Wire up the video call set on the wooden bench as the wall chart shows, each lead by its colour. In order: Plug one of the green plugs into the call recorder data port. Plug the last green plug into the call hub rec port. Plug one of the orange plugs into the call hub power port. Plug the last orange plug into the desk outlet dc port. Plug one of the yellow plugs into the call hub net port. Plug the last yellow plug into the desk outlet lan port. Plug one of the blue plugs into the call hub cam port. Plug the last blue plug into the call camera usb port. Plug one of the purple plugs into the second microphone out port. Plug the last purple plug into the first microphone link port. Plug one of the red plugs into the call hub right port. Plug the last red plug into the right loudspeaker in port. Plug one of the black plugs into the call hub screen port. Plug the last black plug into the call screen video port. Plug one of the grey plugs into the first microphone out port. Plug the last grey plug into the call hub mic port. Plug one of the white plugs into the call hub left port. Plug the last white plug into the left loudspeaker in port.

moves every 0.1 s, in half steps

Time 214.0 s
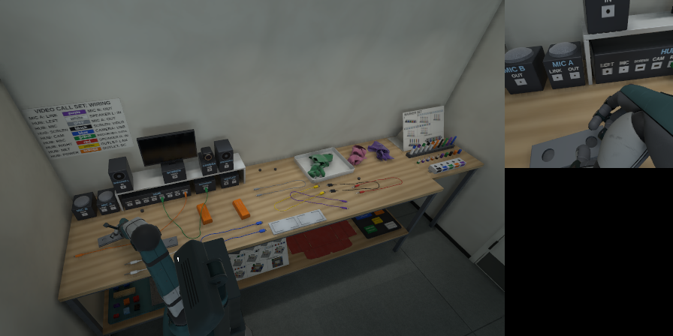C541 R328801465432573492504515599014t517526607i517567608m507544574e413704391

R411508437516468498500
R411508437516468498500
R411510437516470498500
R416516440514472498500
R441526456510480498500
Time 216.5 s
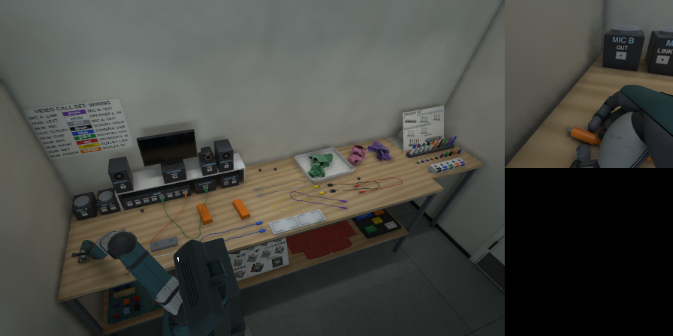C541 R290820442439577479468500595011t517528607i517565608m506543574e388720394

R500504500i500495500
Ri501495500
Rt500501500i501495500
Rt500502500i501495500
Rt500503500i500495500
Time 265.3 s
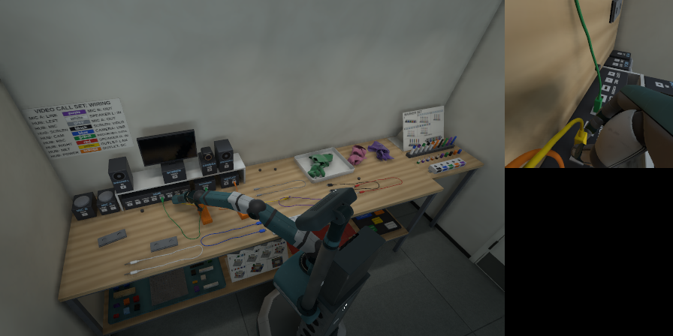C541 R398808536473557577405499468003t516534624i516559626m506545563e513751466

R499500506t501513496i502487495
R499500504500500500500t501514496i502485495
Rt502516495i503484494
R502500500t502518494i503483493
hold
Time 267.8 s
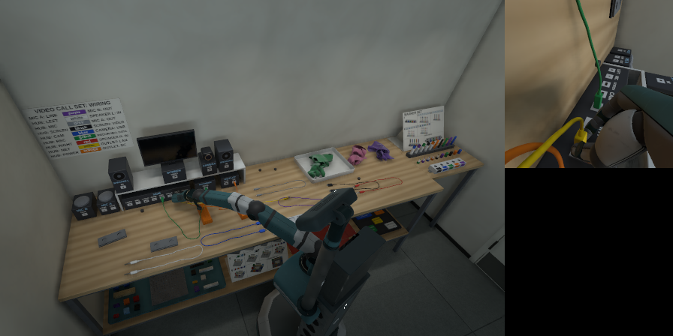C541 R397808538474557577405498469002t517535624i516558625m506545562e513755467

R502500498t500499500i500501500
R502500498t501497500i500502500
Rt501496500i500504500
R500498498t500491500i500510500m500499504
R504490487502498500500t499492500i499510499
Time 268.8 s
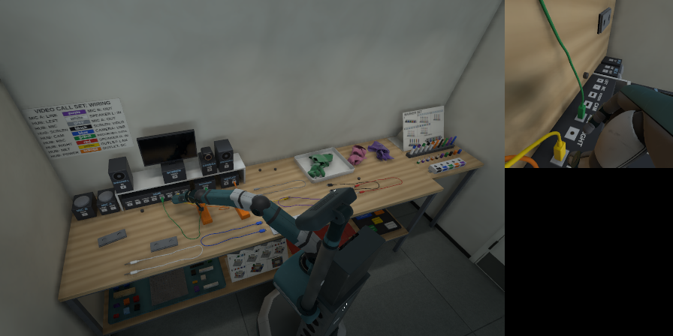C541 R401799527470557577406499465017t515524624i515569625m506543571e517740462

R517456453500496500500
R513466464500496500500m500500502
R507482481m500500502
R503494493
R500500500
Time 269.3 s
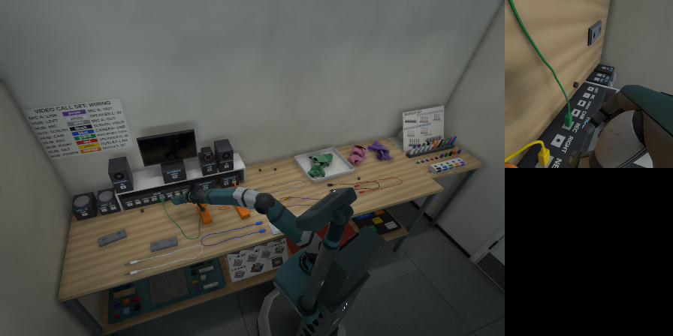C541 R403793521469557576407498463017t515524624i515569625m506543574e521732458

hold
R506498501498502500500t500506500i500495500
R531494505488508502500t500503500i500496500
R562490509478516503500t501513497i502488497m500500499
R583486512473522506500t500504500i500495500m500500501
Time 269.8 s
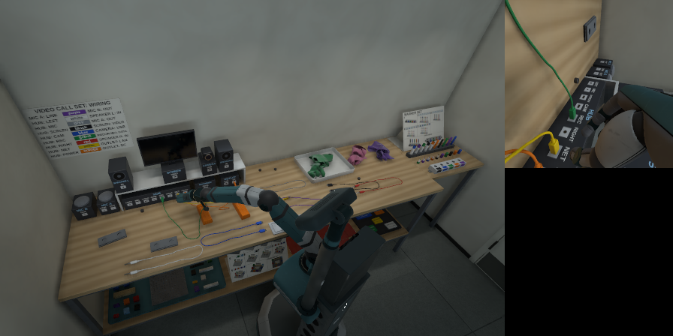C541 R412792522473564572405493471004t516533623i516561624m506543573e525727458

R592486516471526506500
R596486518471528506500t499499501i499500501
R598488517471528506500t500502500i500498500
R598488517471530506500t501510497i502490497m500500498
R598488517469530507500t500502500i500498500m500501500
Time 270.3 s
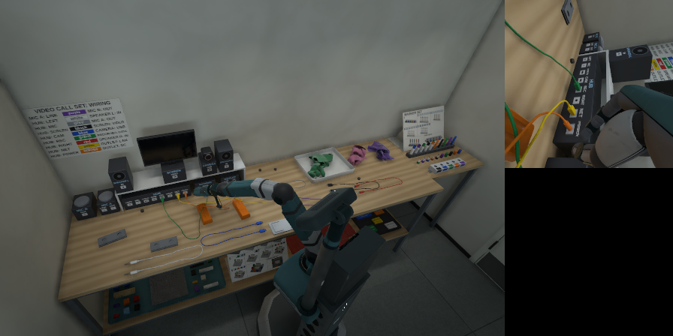C541 R435789525483578560402482496000t516535624i516557625m506543574e540713456

R598486519471532508500t500509497i501492497m500500499
R598486519471532508500t499497502i499504502m500500501
R598488519471534508500t500505499i501495499m500500499
R598490519473534508500t500495502i499505502m500500501
R592490518475532510500t500497501
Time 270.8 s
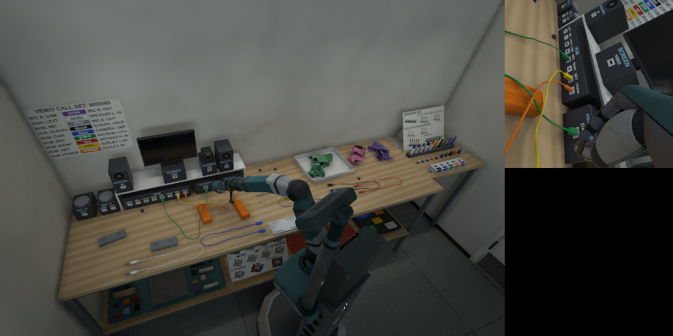C541 R460786528491591541407477530000t515539623i517554624m506543574e554704452

R577490517479528507500
R546494511486518504500
R519498507
hold
hold
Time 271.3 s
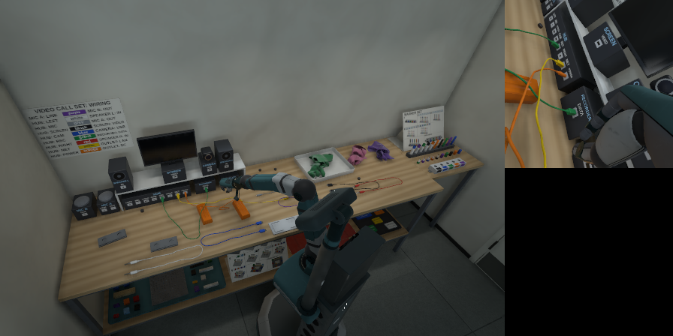C541 R471785530492594533413477544000t515536624i516558626m506543575e560702450

hold
hold
R500500502
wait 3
B500500502
B500500507
B500500516
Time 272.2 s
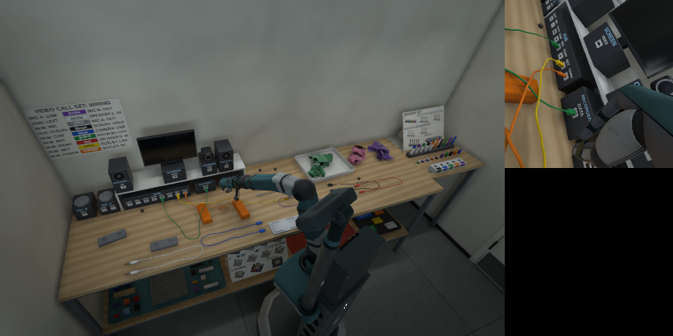C541 R470785530492594533413477544000t515536624i516558626m506543575e560702450

B500500525
B500500533
R500500500 B500500541
R500500498 B500500548
B500500555
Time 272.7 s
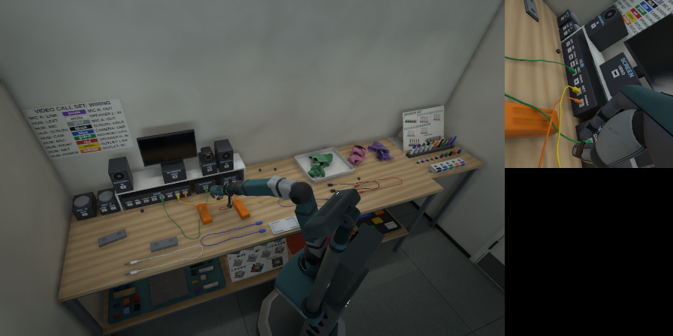C541 R456785512488594532408477532000t515536624i516558626m506543575e556702445

B500500561
B500500567
R498500498 B500500572
B500500576
B500500580
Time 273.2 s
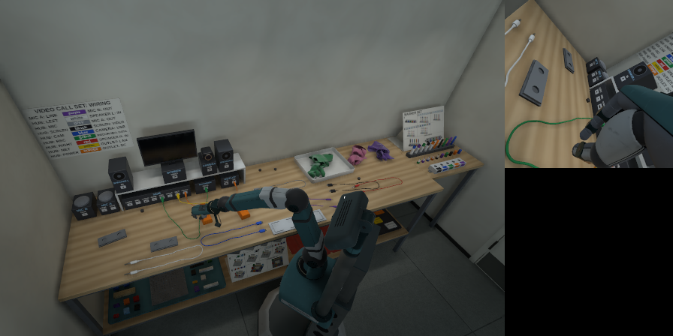C541 R436785475480594527403477508000t515536624i516558626m506543575e549702435

B500500582
B500500584
B500500585
B500500585
B500500584
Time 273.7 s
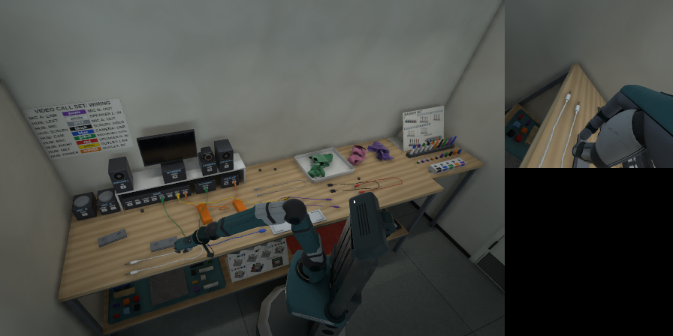C541 R426785424473594520405477478000t515536624i516558626m506543575e546702421

B500500582
B500500581
B500500577
B500500573
B500500568
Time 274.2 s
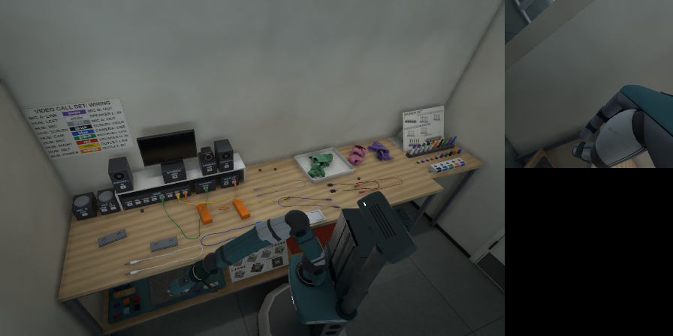C541 R431785376468594512415477452000t515536624i516558626m506543575e547702407

B500500562
B500500556
R500500502 B500500549
B500500542
B500500534
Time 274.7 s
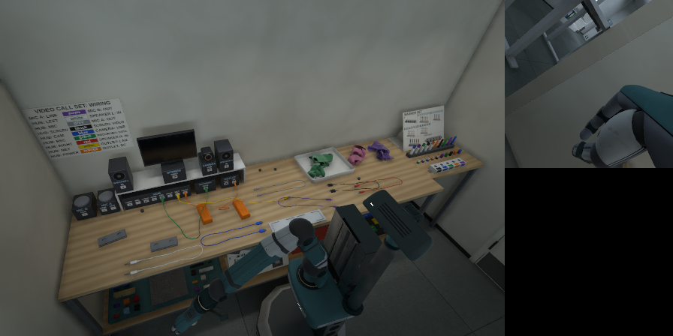C541 R441785347467594506426477437000t515536624i516558626m506543575e549702398

B500500525
B500500517
R498500502 B500500509
B497500503
B489500500
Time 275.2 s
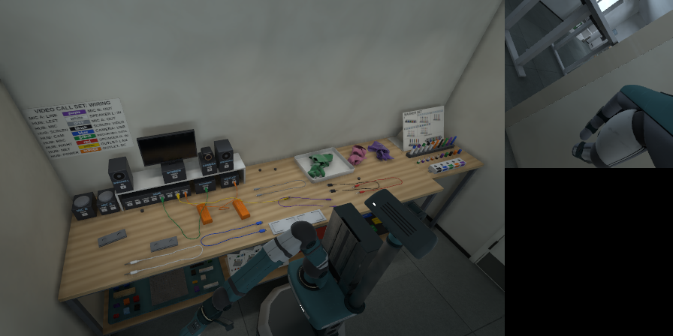C541 R446785336466594503430477432000t515536624i516558626m506543575e551702395

B478500499
B466500499
B456500500
B448500500
B441500500
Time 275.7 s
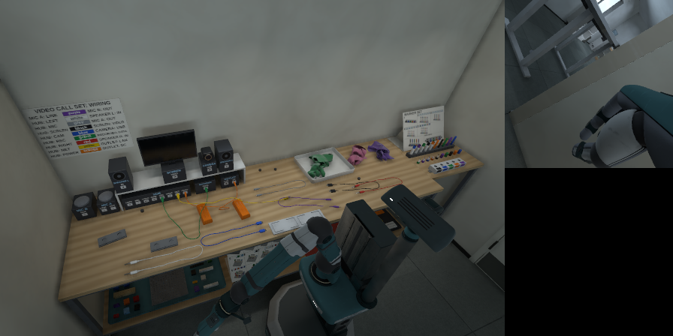C541 R465785343466594503430478432000t515536624i516558626m506543575e569702402

B436500500
B433500501
B432500501
B434500501
B436500500
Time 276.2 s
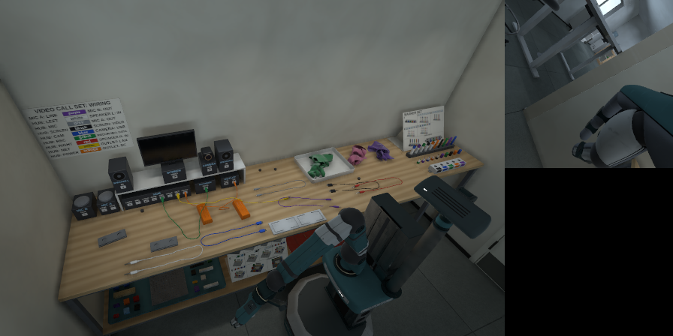C541 R498785354466594503430477432000t515536624i516558626m506543575e602702413

B441500500
B448500500
B457500501
B467500500
B477500500
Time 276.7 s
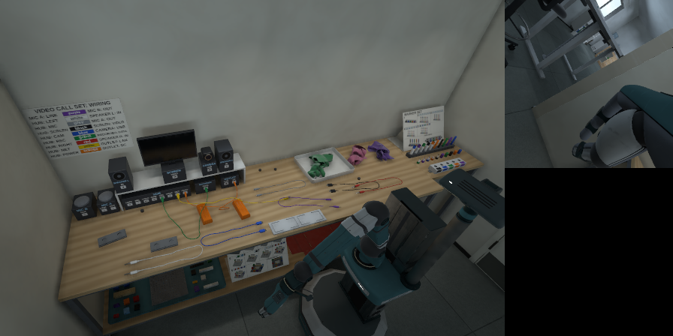C541 R521785362466594503431477432000t515536624i516558626m506543575e626702422

B489500500
B497500497
B500500490
B501500480
R500498502 B501500470
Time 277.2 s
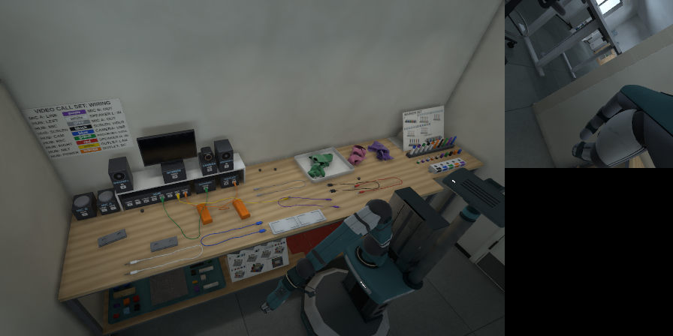C541 R523785368466594504429477434000t515536624i516558626m506543575e628702424

B500500461
R498500502 B500500453
B500500446
R498500502500500500500 B500500439
B500500432
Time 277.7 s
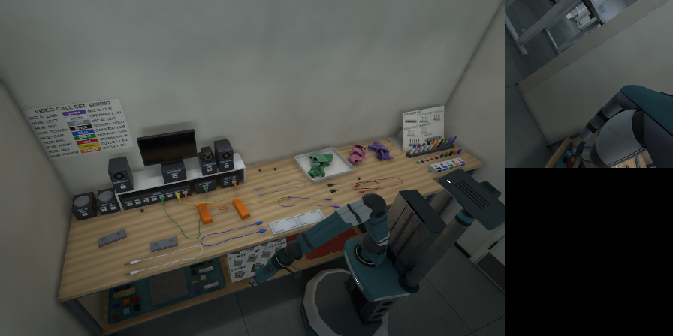C541 R511785396468594510418478448000t515536624i516558626m506543575e625702432

B500500426
B500500423
B500500420
B500500418
R500500502 B500500417
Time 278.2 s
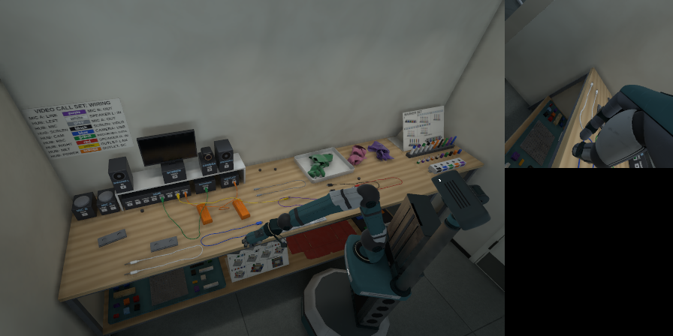C541 R504785438471594518407477470000t515536624i516558626m506543575e624702446

B500500417
B500500419
B500500421
B500500424
B500500429
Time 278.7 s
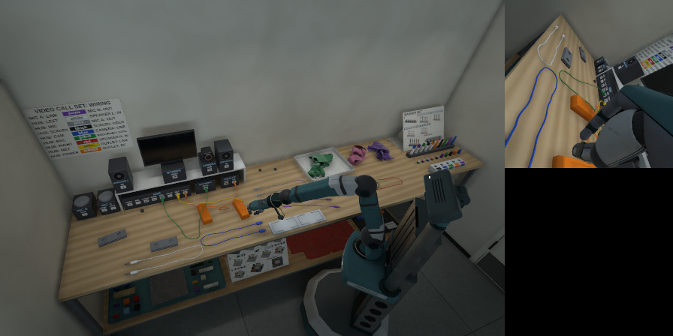C541 R512785493479594527403478502000t515536624i516558626m506543575e627702460

R500500500 B500500434
B500500441
B500500448
R500500500 B500500456
B500500464
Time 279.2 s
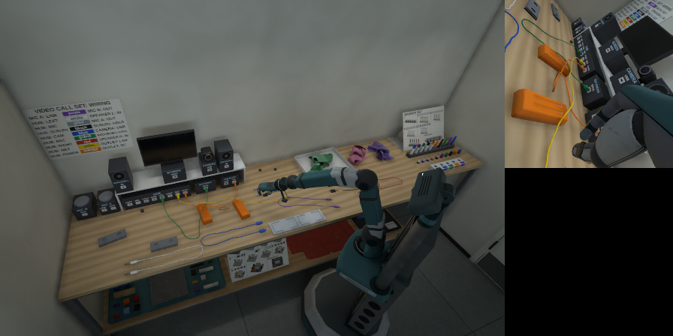C541 R525785525485594530405477522000t515536624i516558626m506543575e631702469

R500500498 B500500474
B500500483
R500498498
hold
hold
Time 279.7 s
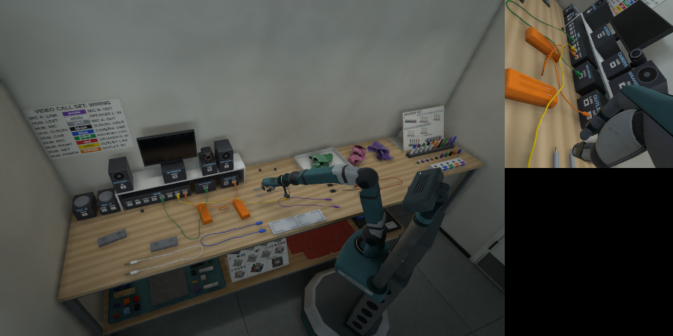C541 R530785532486594531406477527000t515536624i516558626m506543575e632702471

hold
R533512507486516504500
R567524514475532508500
R590528519467542511500
R598532521463548512500
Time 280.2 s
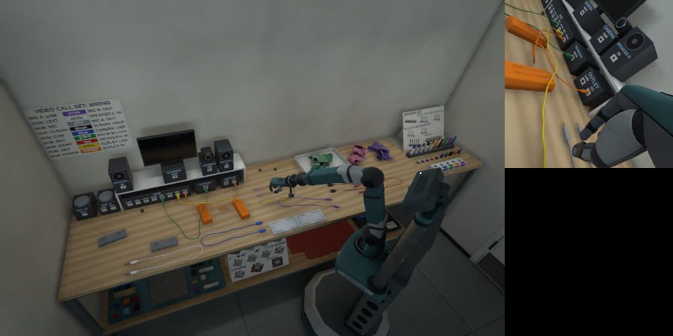C541 R544790534486598516417479552000t515536624i516558626m506543575e637700470

R605536523463552512500
R607536524463554512500
R607536526466556513500
R607538524468556513500
R596534522472550512500
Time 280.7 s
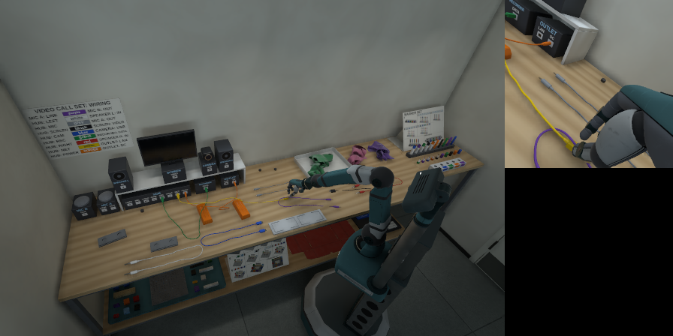C541 R568799538477597496451492587000t515536624i516558626m506543575e646697468

R580526518477542510500
R550516513487526506500
hold
hold
hold
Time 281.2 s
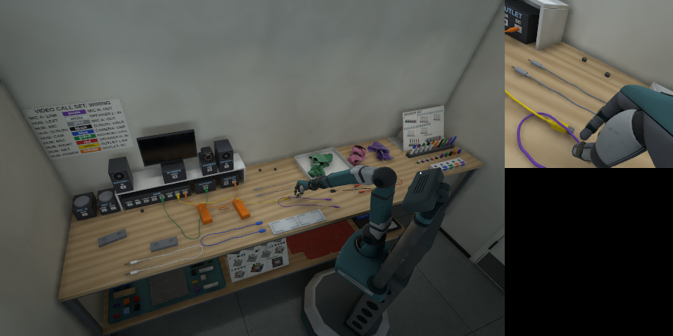C541 R578802540470595491470500595000t515536624i516558626m506543575e649697467

hold
hold
R502524500t500505500i501495500
R502546500
R502552500t500505500i501494500
R502546500t500502500
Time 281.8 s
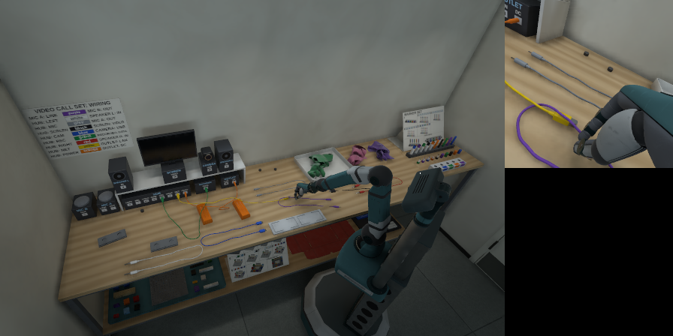C541 R578810540471595491470500595000t515540624i517554626m506543575e646698471

R501538504500500500500t501509497i502490496m500500498
R496530513500502500500t502521492i504478491m500500497
R492516526t502524490i504476489m500500497
R489504536500504500500t502515494i503485494m500500497
R488500540t502515494i503484493m500500497
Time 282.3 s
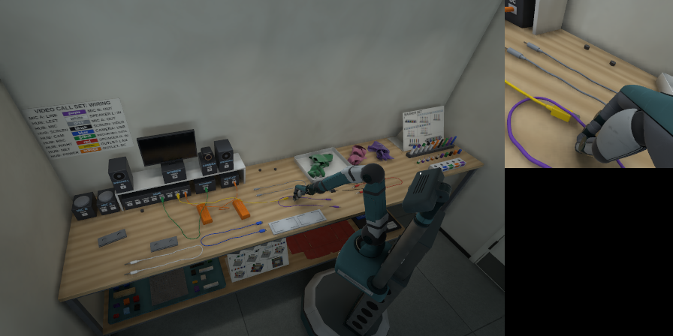C541 R577816545470595491471500596000t515543624i520550626m507544571e641701478

R486500543500504500500t504527488i502473486m500500497
R488498542t506528485i499473484m500500497
R488500540500502500500i504475484m500500497
R481500535t509524488i504479486m500500497
R476500530i504481487m500500497
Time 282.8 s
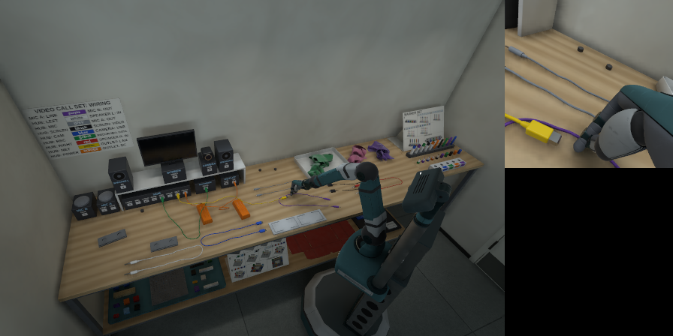C541 R573816556471595491474501596000t509553619i519536619m506545568e637704484

R472500518500498500500m500500497
R471498510500496500500i504483488m500500497
R480482501m500500497
R495464493
R509450482
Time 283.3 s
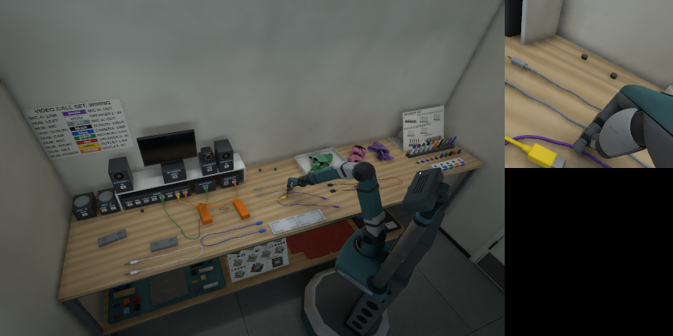C541 R567813558471595491472501596000t508554620i519536619m506547566e636705484

R518450471
R519460463500498500500t506488505i497516507m500498499
R516470461t506488504i498516507m500497502
R510484474500498500500t506489504m500497504
Rm500498506
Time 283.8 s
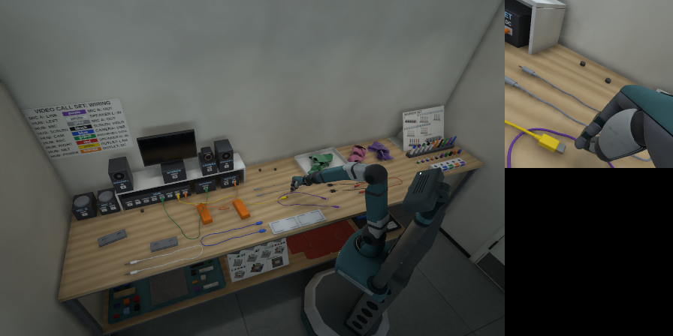C541 R572803550470595491471500596000t508549621i519542623m506544568e643699474

Rt506493503i500510503m500500505
Rm500500504
Rt506497501i501506502m500500502
Rt505498501m500500499
Rm500500497
R498500498t504497501m500500497
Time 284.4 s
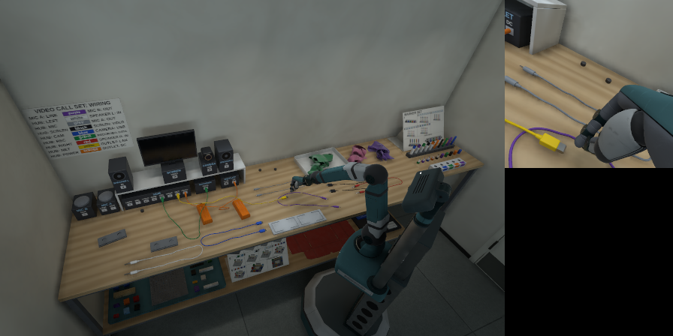C541 R572803549471595491470500596000t509549621i520544623m506544572e643699474

Rm500500497
R500500500t503496501i501505502
Ri501505503
Rm500500499
Rt503495502i502506503
Rt502488503i501511504m500500502
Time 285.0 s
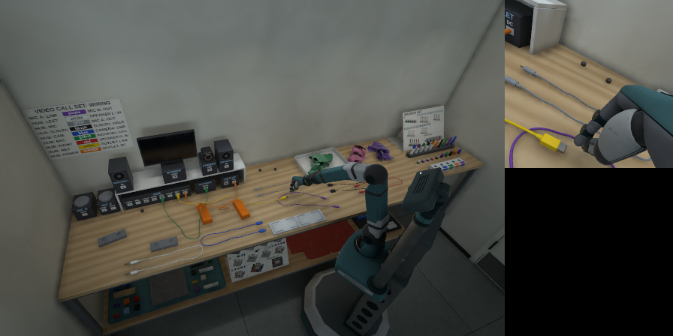C541 R572803549471595491470500595000t509548621i521546624m506544568e643699474

Rt502480502i500519503m500500505
Rt501480501i499517501m500500506
Rt501488500i498514500
Rt501495501i498507500
Rt502499501i498502500
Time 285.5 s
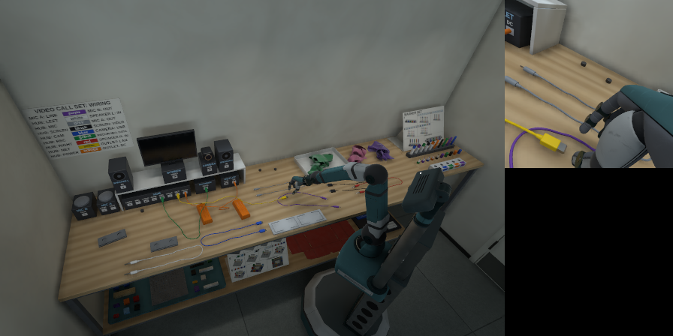C541 R572803549471595491470500596015t512526623i520568627m506544574e643699474

hold
Rt502501500i498499499
hold
R492510499500498500500i498500499
R478532499500496500500
R472544500500496500500i499500500
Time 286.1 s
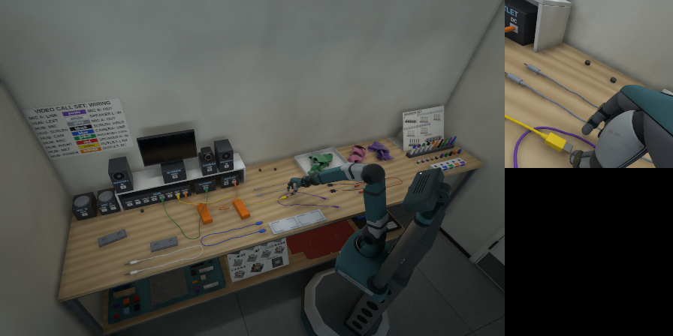C541 R569807549471595490469500595014t514527624i516567626m506544575e641700476

R478542499500496500500t501501501i499499500
R488536498
R496532499
R494526499502498502500
R485514494
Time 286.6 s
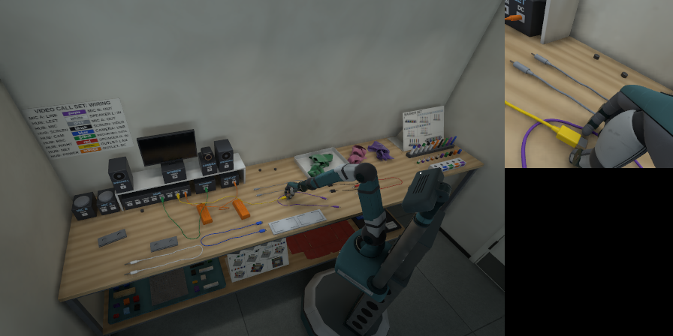C541 R566815549471595490467500594012t515527625i516566626m506544575e635704482

R478506491500496500500
R476502489500494500500
R481502493
R489502496
Rt501499500
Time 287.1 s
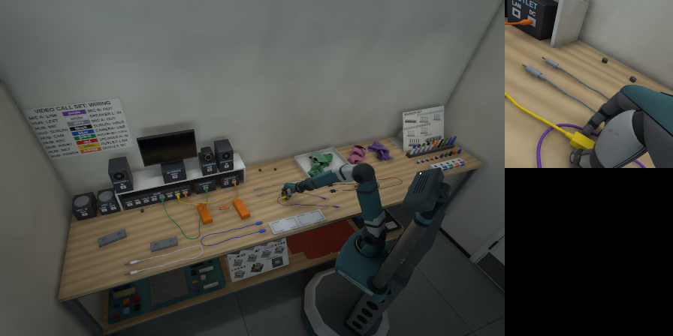C541 R561816547471595489464500593012t515528624i516566626m506544575e633705482

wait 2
Rt501505500i500494500
R500500500t500505500
Rt500505500i500494500
Rt500505500i501494500
Rt500505500i501494500
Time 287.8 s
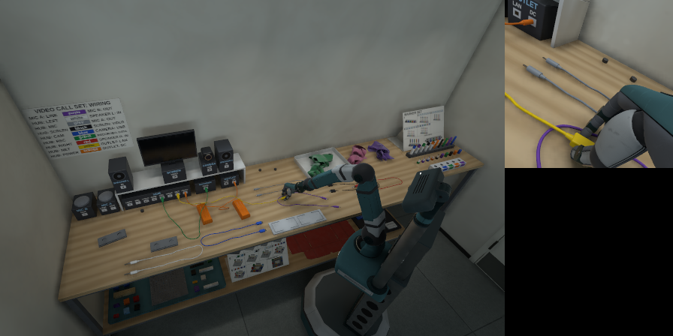C541 R561816547471595489464500593005t515532625i516560626m506544575e633705482

Rt500503499i501496499
Rt500509497i501490496m500500497
Rt501515495i502485494
Rt501512496i502489496m500500497
Rt501507498i501494498m500500497
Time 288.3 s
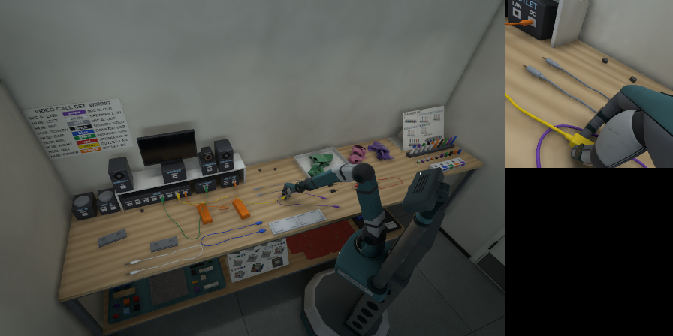C541 R561816547471595489464500593003t515533624i516558626m506544572e633705482

Rm500500497
Rm500500497
Rm500500497
hold
Rm500500497
hold
Rm500500497
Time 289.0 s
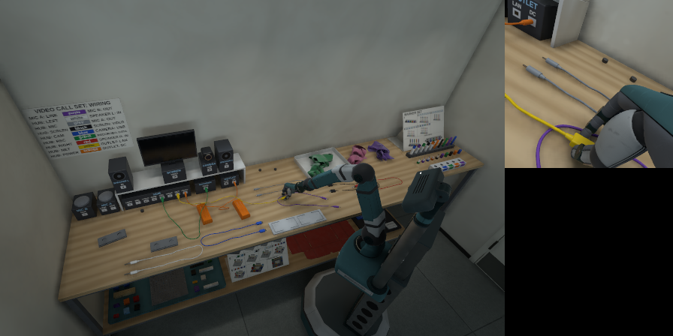C541 R561816547471595489464500593003t515533624i516559626m506544566e633705482

R500496500
R500478500
R500460500
R500452500
R500458500
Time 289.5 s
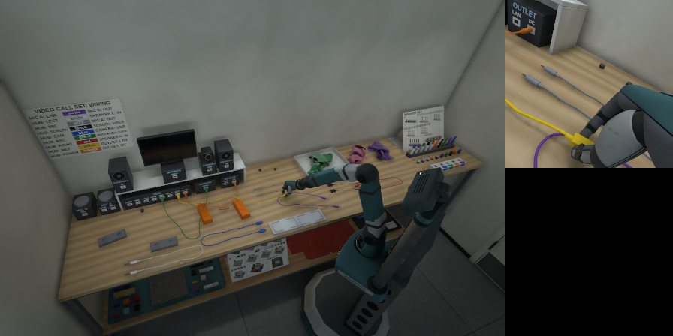C541 R561810547471595489464499593003t515533624i516559626m507544564e636703479

R500474500
hold
hold
hold
R499518496500498500500
